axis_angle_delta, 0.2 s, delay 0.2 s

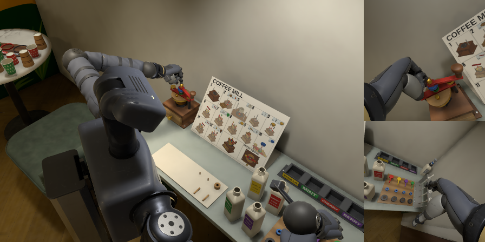R 437 -333 1140, 0 0 -100, 100 0 0, 96, tips 15 -12 123, 21 106 124, 4 106 125, -13 107 122, -28 104 102. L 455 579 1022, 37 4 -93, -87 -34 -36, 0, tips 21 -44 80, 17 -52 126, 6 -43 75, -10 -40 66, -22 -38 60. Base. Camera -23 -544 1939, 28 66 -70, 91 -41 -1

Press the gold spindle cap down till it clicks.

right position: 0.0 0.0 -0.1
left position: 0.1 0.2 -1.8; rotation: -0.35 0.94 0.00 1.7; thumb: 0.1 -0.1 0.0; index: 0.1 0.8 -0.2; ring: 0.0 0.0 0.0; little: 0.0 0.0 0.0
base: 0.0 0.0 0.0
